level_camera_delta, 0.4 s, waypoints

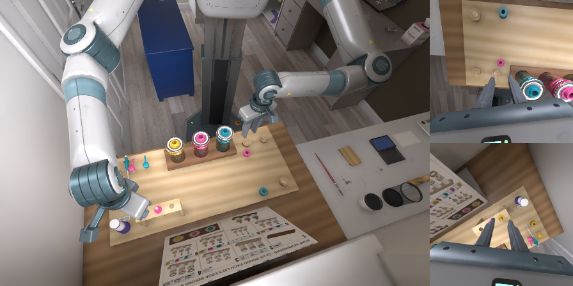R -196 617 112, 0 100 0, -92 0 40, 37. L 178 667 437, 0 100 1, -87 1 -49, 37. Base. Camera 1656, 5 87 49, 100 -5 0

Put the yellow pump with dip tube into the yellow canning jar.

R500550501500501500495 L500500500 B500500500
